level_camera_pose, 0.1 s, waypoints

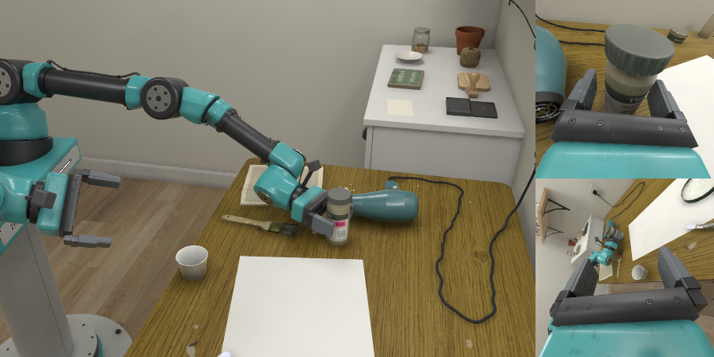R -281 481 723, 93 31 19, -6 64 -76, 94. L 146 696 994, 79 12 -60, -60 0 -80, 79. Camera 758, -1 51 86, 100 3 0
R430620431593531519494564424094 L537674499579512440440500420079

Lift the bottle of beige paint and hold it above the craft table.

R430620431593531519494564424086 L536674499579512440440500420071
